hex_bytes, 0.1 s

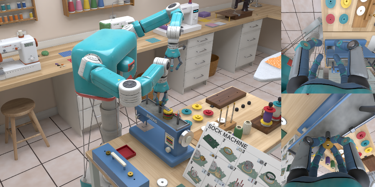R 102 782 1313, 1 100 0, 72 -1 69, 19, tips 0 -16 123, 16 0 123, 0 16 123, -17 0 123. L 182 695 1557, 1 100 0, 99 -1 -14, 41, tips 0 27 123, 28 0 124, 0 -27 123, -28 0 123. Base. Camera 1058, 0 49 87, 100 0 0

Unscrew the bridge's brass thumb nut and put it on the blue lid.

8008008007FA8107C2F7C800800800800800800800800800800800800800800800800800800AC4800800800800800800800800800800800800800800800
